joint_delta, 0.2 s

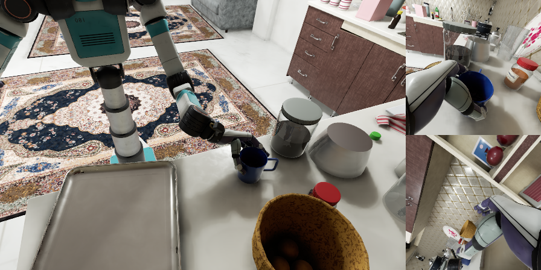R joints 0 42 15 123 -86 35 -121, 496 -232 305, 26 96 12, 97 -26 -4, 93, tips 15 -10 122, 21 103 119, 4 105 123, -13 105 119, -28 101 98. L joints 33 12 -13 81 -38 -85 128, 669 358 60, 73 23 -65, 29 -96 -1, 80, tips 15 -3 122, 21 -104 119, 4 -92 123, -12 -90 120, -28 -93 103. Torso joints 517. Camera 1013 37 595, -66 29 -69, 37 93 4

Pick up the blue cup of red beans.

R498500501502500500501500 L496501501506500498499485t500493501i500505502m500501500r500497500l500499500
